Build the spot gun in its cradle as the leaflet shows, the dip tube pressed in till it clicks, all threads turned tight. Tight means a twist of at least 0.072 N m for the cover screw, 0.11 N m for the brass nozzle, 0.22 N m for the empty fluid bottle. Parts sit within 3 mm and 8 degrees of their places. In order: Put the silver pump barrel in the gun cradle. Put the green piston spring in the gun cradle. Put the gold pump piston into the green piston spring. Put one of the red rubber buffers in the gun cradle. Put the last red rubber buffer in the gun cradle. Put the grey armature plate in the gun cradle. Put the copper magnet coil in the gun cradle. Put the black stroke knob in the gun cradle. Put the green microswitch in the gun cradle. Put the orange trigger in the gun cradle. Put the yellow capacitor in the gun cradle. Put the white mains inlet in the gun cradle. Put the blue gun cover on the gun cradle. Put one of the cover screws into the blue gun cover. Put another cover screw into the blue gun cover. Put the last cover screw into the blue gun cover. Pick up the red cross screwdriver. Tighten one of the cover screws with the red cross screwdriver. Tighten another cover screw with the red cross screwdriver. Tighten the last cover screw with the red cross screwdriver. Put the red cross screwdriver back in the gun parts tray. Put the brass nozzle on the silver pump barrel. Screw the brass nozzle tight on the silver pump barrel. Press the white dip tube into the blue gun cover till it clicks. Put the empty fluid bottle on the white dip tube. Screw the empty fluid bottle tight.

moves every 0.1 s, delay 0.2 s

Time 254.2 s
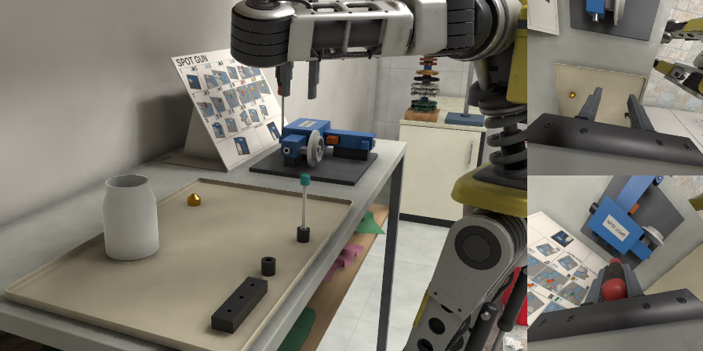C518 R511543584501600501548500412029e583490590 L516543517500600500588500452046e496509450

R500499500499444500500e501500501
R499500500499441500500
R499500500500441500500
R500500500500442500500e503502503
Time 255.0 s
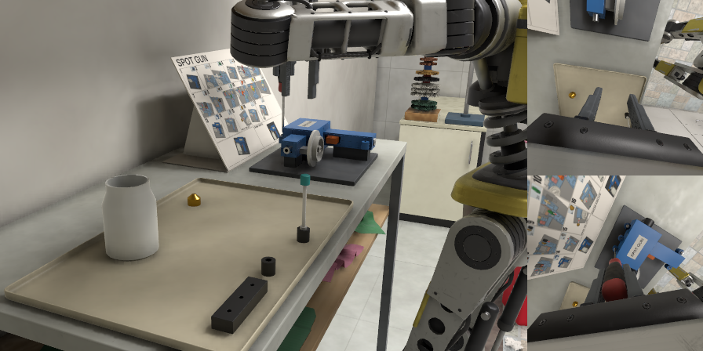C518 R511541584500600501592500540029e583491591 L516543517500600500588500452046e496509450

R501500500500442500500
R500500500500441500500
R499500500500441500500e500501499
R500500500500442500500
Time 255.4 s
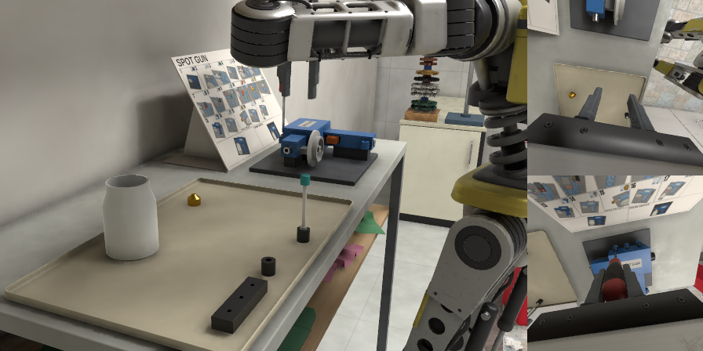C518 R512541584499600500527501596029e583492593 L516543517500600500588500452046e496509450

R500500499500442500500
R500500499500441500500
R500500500500441500500e499499498
R500500500499441500500
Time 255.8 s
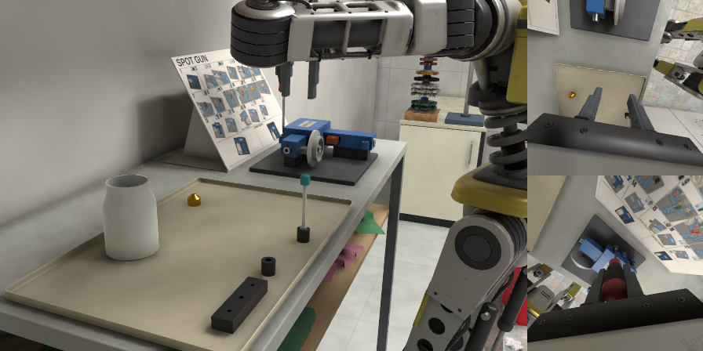C518 R511542584500600499442501581029e583493592 L516543517500600500588500452046e496509450

R500499500499441500500
R500500500500442501500
R500501500500442501500
R501502501500446500500e499500499
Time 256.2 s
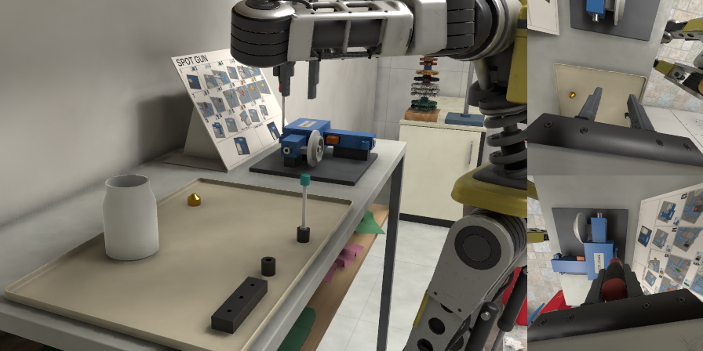C518 R511541584501600498400501505029e582494591 L516543517500600500588500452046e496509450

R500505500500469500500
R500506500500497500500
R500505500500526500500
R500504500500548500500
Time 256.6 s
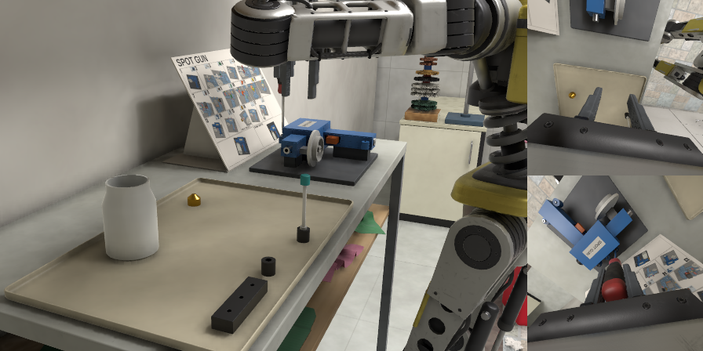C518 R511543584502600499421501439029e582495591 L516543517500600500588500452046e496509450

R500503500500557500500e500498502
R500503500500558499500
R500503500500558499500
R500503500500559499500
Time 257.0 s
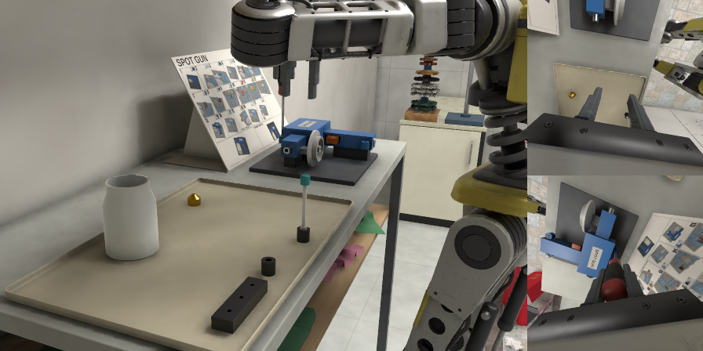C518 R511543584500600498400500493029e583495592 L516543517500600500588500452046e496509450

R500503501500559499500e502499501
R500503501500559499500
R500503500500559499500e501497500
R501503500500559499500
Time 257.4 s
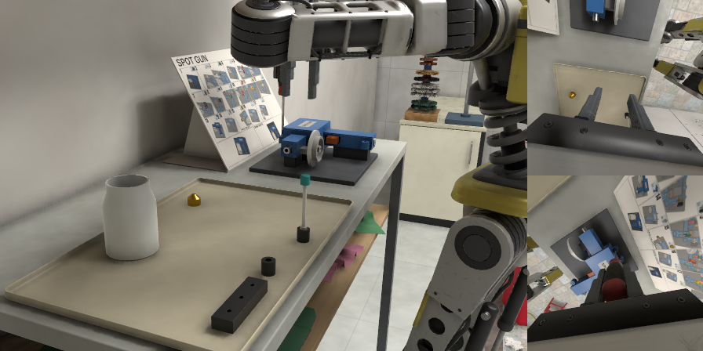C518 R511543584499600498431501573029e583494593 L516543517500600500588500452046e496509450

R501503500500559499500
R501503500500559499500e500498499
R501503500500559499500
R501503500500558499500
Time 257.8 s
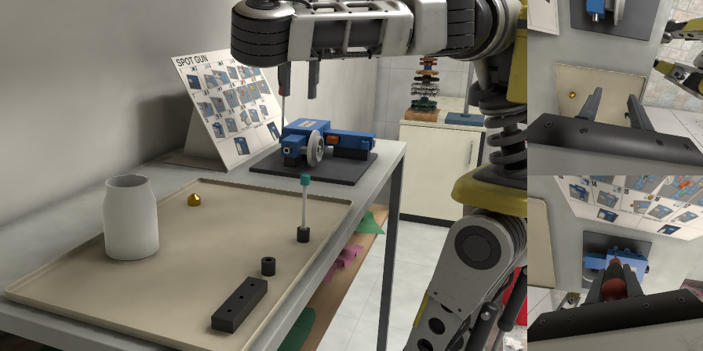C518 R511543584498600500513501599029e583493593 L516543517500600500588500452046e496509450

R500503500500558499500e498496496
R500503500500559499500
R501503500500559499500
R501503500500555500500
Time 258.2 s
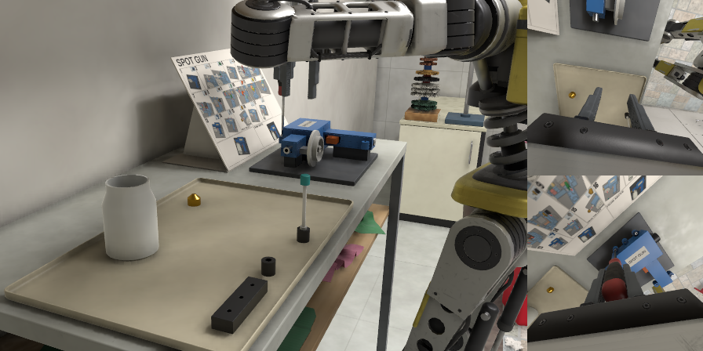C518 R511543584499600501585500553029e583492592 L516543517500600500588500452046e496509450

R501503500500535500500
hold
R500503500499503499500
R500503500499502499500
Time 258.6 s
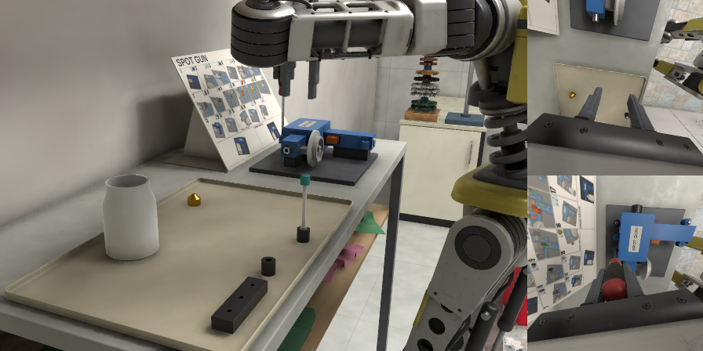C518 R511543584500600502599500484029e583491592 L516543517500600500588500452046e496509450

hold
R500503499500505500500
R500503499500525499500e499499497
R500503500500543499500
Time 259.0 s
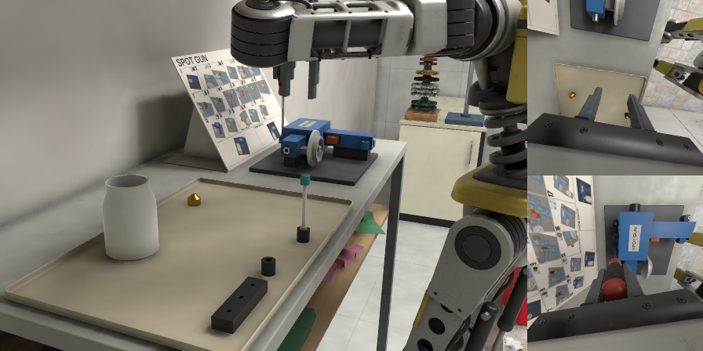C518 R511543584500600501598500482029e583491591 L516543517500600500588500452046e496509450

R500503500500533500500
R501503500500514500500
hold
hold
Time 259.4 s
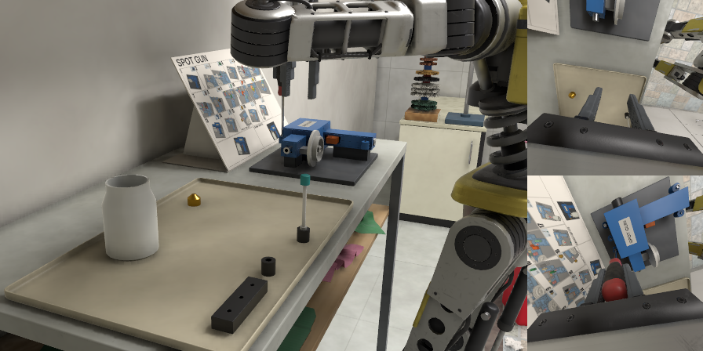C518 R511543584501600502583500444029e582491591 L516543517500600500588500452046e496509450

R500502500499498499500
R500501500499494499500
R500499500500495500500
R500497500500498500500
